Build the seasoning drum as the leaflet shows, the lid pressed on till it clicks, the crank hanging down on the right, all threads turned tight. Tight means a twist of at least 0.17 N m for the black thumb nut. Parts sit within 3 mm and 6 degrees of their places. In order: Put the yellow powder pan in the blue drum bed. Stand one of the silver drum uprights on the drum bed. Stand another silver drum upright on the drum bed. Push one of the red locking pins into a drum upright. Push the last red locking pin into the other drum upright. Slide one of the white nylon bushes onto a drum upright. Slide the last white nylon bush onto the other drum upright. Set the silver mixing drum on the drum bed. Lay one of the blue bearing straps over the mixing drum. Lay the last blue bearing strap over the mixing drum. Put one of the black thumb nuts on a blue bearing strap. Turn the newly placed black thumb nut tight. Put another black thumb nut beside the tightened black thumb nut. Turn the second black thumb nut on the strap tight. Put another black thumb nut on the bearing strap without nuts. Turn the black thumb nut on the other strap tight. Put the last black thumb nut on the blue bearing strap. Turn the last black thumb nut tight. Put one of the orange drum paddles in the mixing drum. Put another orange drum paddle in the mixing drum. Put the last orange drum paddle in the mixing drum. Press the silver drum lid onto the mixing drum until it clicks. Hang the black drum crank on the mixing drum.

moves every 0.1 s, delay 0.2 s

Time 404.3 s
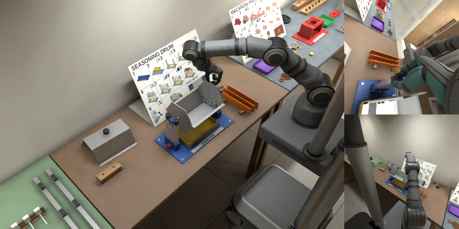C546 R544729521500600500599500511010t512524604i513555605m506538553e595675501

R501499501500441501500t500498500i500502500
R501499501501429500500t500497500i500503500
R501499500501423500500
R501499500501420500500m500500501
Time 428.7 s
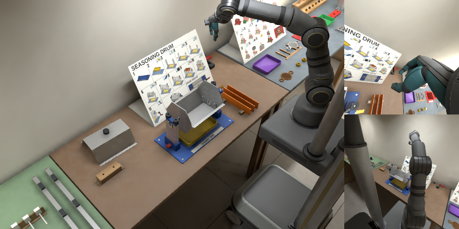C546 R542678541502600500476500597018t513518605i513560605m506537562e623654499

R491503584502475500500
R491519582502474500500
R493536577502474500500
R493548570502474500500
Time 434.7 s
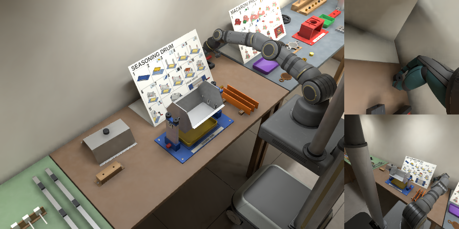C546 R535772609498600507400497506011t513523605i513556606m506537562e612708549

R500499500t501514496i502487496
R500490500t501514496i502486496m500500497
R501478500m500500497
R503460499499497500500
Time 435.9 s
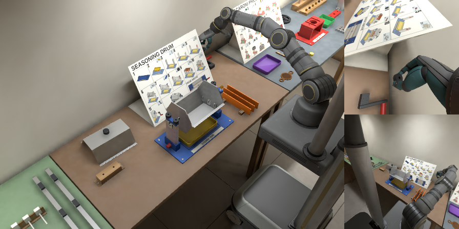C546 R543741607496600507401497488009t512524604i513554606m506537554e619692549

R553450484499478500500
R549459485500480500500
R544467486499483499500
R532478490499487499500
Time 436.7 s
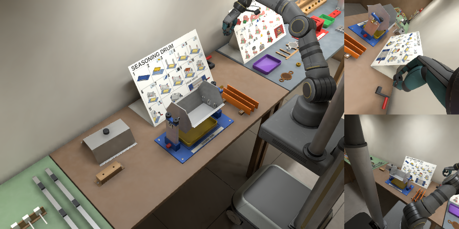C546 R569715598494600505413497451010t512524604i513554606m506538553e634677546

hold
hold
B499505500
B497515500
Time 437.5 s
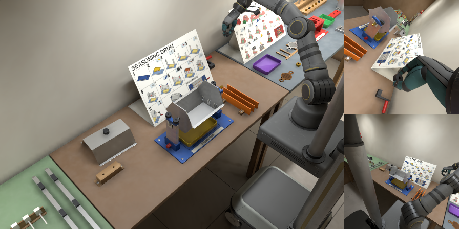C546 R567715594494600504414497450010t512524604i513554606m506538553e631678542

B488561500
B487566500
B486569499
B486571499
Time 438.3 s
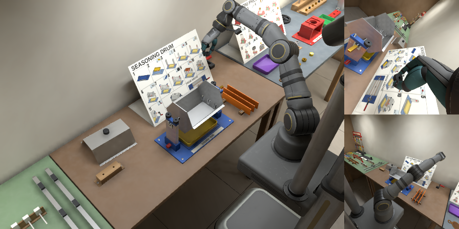C546 R538715553494600504413497450010t512524604i513554606m506538553e602678501

B490552500
B492544500
B494535500
B495524499
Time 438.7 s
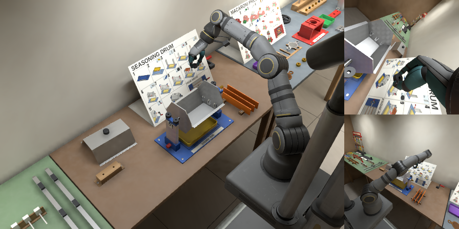C546 R523715532494600504413497450010t512524604i513554606m506538553e588678480

B497512500
Rt503514496
hold
hold
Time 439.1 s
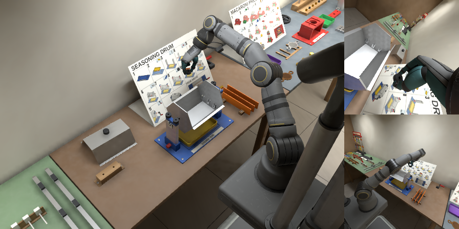C546 R517715523494600504413497450010t512524604i513554606m506538553e581678471

hold
R512495497500496500500
R526490495500492500500
R545483491501487500500
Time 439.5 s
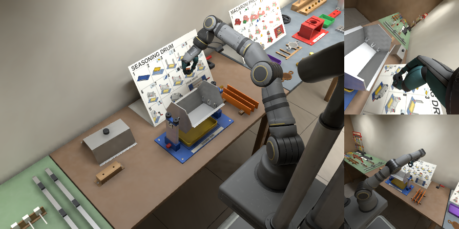C546 R517715524494600504413497450010t513524604i513554606m506538553e581678471

R558480487501483500500
R568486483500480500500
R571498480500479500500
R564516481499481499500
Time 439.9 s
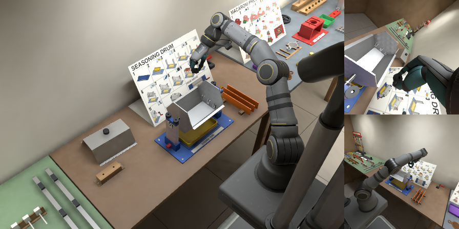C546 R527711522494600504419497441010t513524604i513554606m506538553e587674470

R552531483499483499500
R534539489499487499500
R521538493499490500500
R510528497500494500500
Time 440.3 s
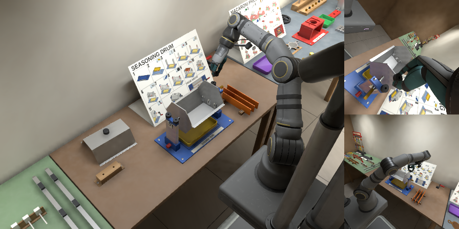C546 R547713516493600503433498426010t513524604i513554606m506538553e597668465

R505518498500496500500
hold
R501504500
hold
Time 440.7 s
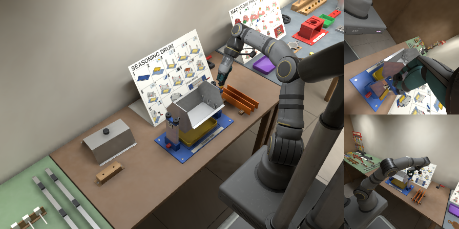C546 R552723514492600502439497420010t513524604i513554606m506538553e600668465

hold
hold
hold
hold
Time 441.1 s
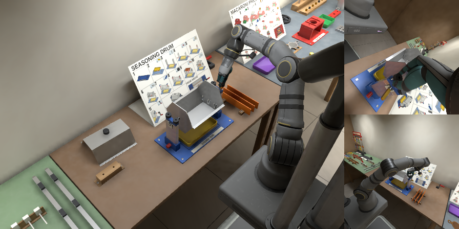C546 R553724514493600502440497420010t513524604i513554606m506538553e600669465

R499500500
hold
hold
Rt501514496i502486495
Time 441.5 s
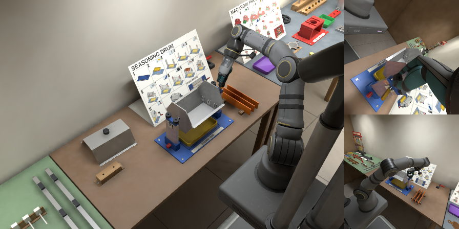C546 R553724514493600502440497420010t513524604i513554606m506538553e600669465

hold
hold
hold
hold
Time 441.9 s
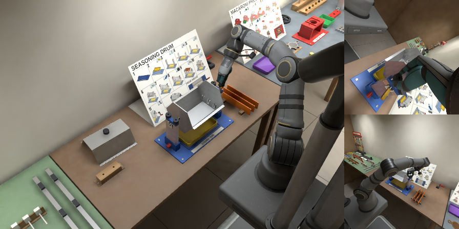C546 R552724514493600502440497420010t513524604i513553605m506538553e600669465

hold
hold
hold
hold
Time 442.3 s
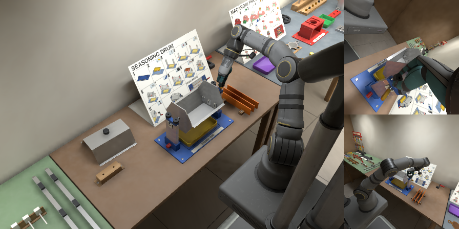C546 R552724514493600502440497420010t513524604i513553605m506538553e600669465

hold
hold
hold
hold
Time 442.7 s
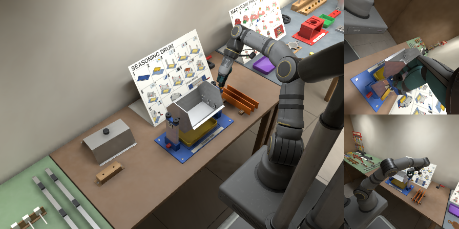C546 R552724514493600502440497420010t513524604i513553605m506538553e600669465

hold
hold
hold
hold
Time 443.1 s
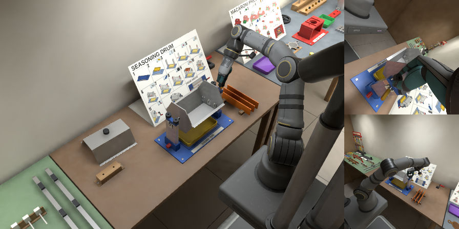C546 R552724514493600502440497420010t513524604i513553605m506538553e600669465

hold
Rt500514496
hold
hold
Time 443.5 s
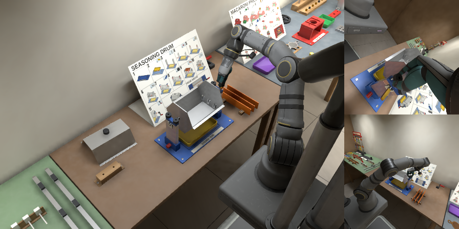C546 R552724514493600502440497420010t513524604i513553605m506538553e600669465

hold
hold
hold
hold
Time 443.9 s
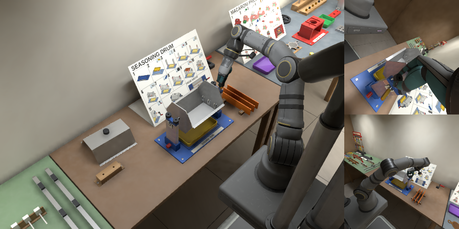C546 R552724514493600502440497420009t512524604i513553605m506538553e600669465

hold
hold
hold
hold
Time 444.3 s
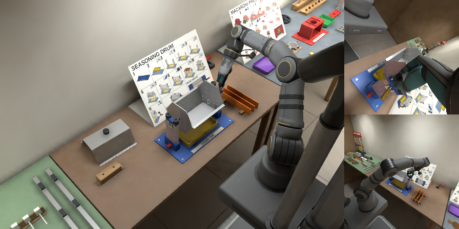C546 R552724514493600502440497420009t512524604i513553605m506538553e600669465

hold
Rt503514496
hold
hold
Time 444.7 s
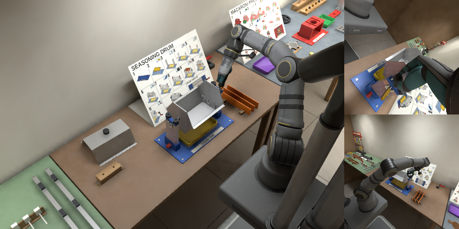C546 R552724514493600502440497420009t512524604i513553605m506538553e600669465

hold
hold
hold
hold
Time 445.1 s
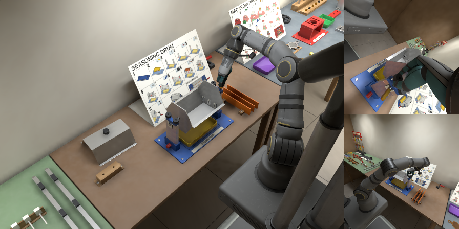C546 R552724514493600502440497420010t513524604i513553605m506538553e600669465

hold
hold
hold
hold
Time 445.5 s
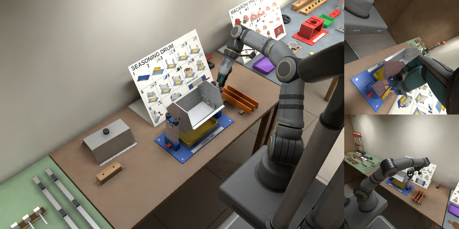C546 R552724514493600502440497420010t513524604i513553605m506538553e600669465

hold
hold
hold
hold
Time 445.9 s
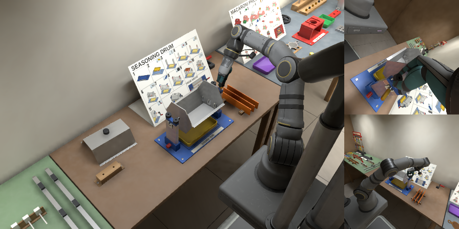C546 R552724514493600502440497420010t513524604i513553605m506538553e600669465

hold
hold
hold
hold
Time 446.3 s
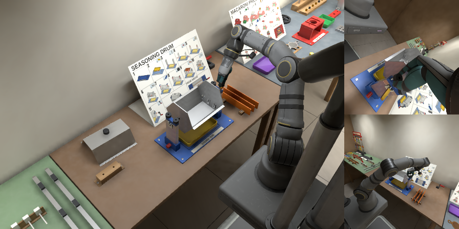C546 R552724514493600502440497420010t513524604i513553605m506538553e600669465

hold
hold
hold
hold
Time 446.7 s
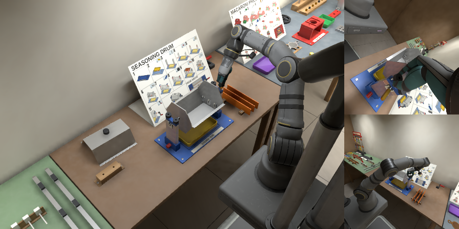C546 R552724514493600502440497420010t513524604i513553605m506538553e600669465

hold
hold
hold
hold
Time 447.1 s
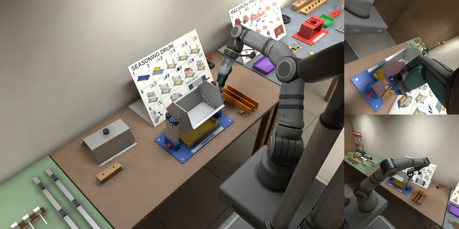C546 R552724514493600502440497420010t513524604i513553605m506538553e600669465

hold
hold
hold
hold
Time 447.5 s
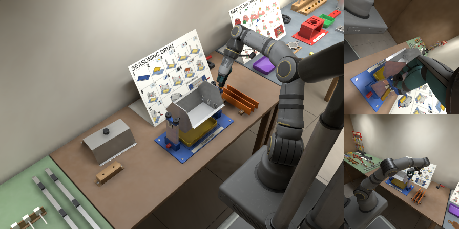C546 R552724514493600502440497420010t513524604i513553605m506538553e600669465

hold
hold
hold
hold
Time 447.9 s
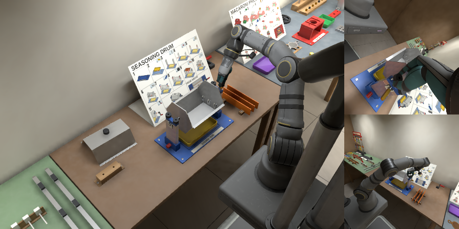C546 R552724514493600502440497420010t513524604i513553605m506538553e600669465

hold
hold
hold
hold
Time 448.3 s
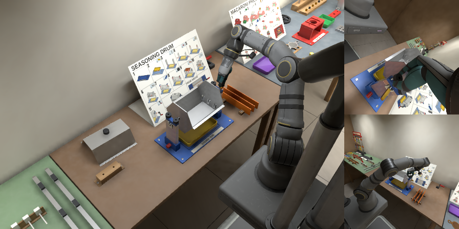C546 R552724514493600502440497420010t513524604i513553605m506538553e600669465

hold
hold
hold
hold
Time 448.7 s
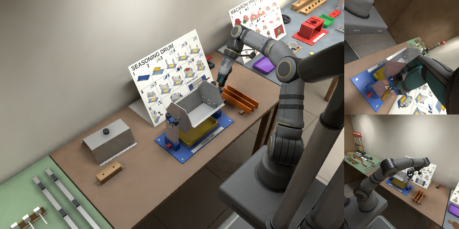C546 R552724514493600502440497420010t513524604i513553605m506538553e600669465

R499501499
R498503498
R497505497500501500500
R497506496
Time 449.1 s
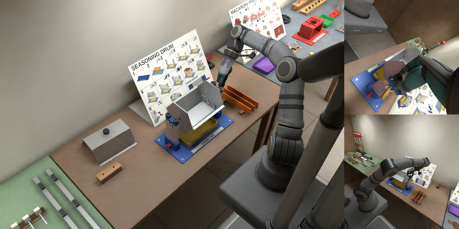C546 R552724514493600502440497420010t513524604i513553605m506538553e600669465

R497506497
R498505498
R499505500
R500505500
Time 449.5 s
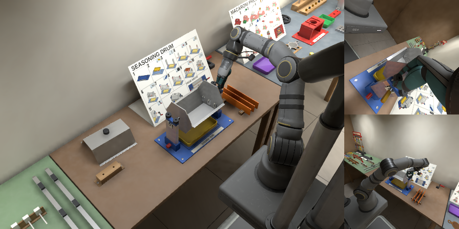C546 R552726513493600502439497420010t513524604i513553605m506538553e600668464

R500505500
R500505500
hold
hold
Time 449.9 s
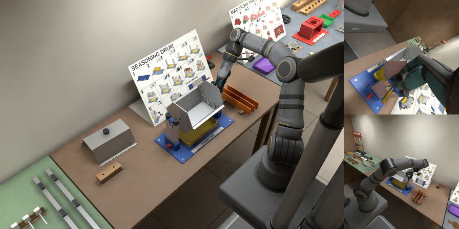C546 R551727513493600502439497421010t513524604i513553605m506538553e600668464

hold
hold
hold
hold
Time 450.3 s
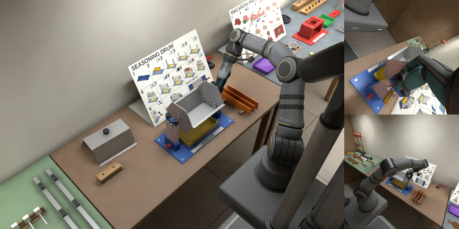C546 R551728513493600502439497421010t513524604i513553605m506538553e600668465

hold
hold
hold
hold
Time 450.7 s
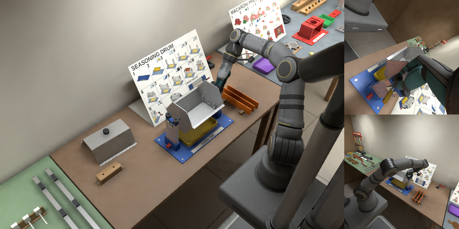C546 R551728513493600502439497421010t513524604i513553605m506538553e600668465

hold
hold
hold
hold
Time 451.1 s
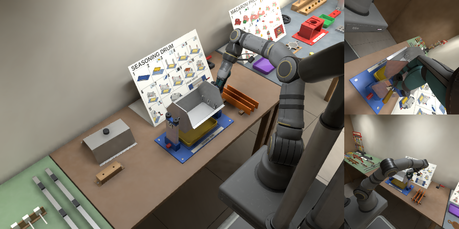C546 R551728513493600502439497421010t513524604i513553605m506538553e600668465

hold
hold
hold
hold
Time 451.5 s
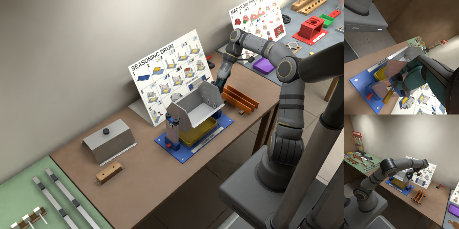C546 R551728513493600502439497421010t513524604i513553605m506538553e600668465

hold
hold
hold
hold
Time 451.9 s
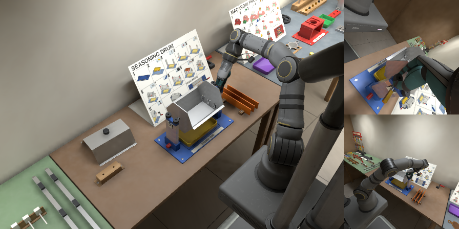C546 R551728513493600502439497421010t513524604i513553605m506538553e600668465

hold
hold
hold
hold
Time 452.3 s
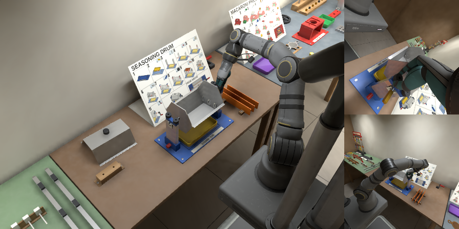C546 R551728513493600502439497421010t513524604i513553605m506538553e600668465

hold
hold
hold
hold
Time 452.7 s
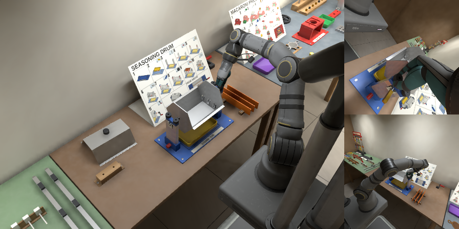C546 R551728513493600502439497421010t513524604i513553605m506538553e600668465

hold
hold
hold
hold
